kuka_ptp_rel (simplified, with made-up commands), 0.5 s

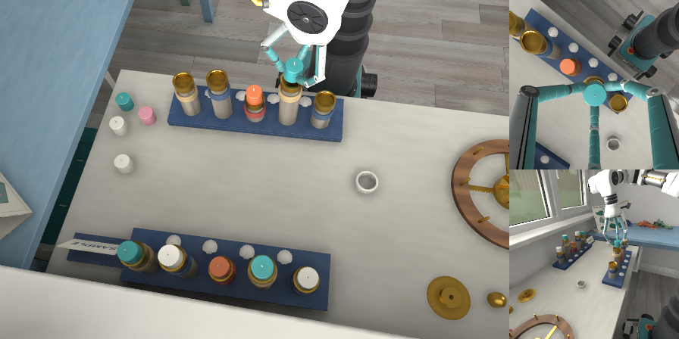R joints 118 42 -109 120 -70 89 156, 358 -133 207, -18 -14 -97, -14 98 -11, 30, tips 0 -20 198, 19 12 199, -19 12 199. Torso joints 266. Base. Camera 812 -128 779, -38 -8 -92, -14 99 -3

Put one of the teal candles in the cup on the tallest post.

PTP_REL {A1 -0.85, A2 2.48, A3 0.04, A4 2.02, A5 -2.49, A6 -2.61, A7 -0.17}
GRIP(15.1)
